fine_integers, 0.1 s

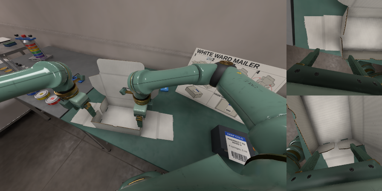R 381 -85 89, 0 -1 -100, 90 -44 1, 100. L 462 178 116, 0 -1 -100, -61 -80 0, 92. Base. Head -16 48. Camera 144 -21 503, 64 -18 -74, -27 -96 0
38082,-8453,8867,26610,16522,-42,9989,46190,17786,11626,29697,-10027,105,9196,0,0,0,-2781,8379

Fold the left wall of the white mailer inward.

38170,-8571,7939,26666,16551,-160,10011,49567,21509,11180,30155,-8880,234,9196,17,0,1,-2759,8376
